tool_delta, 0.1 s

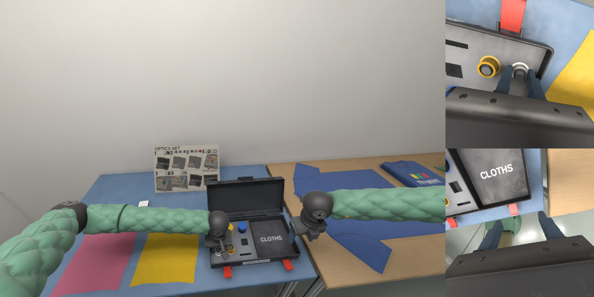R 303 654 344, 0 100 0, 99 0 11, 70. L -21 794 369, 0 100 0, -99 0 -11, 29. Base. Camera 836, 0 55 83, 100 0 0

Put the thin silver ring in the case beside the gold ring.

R500500500 L501499501500500500515 B500500500
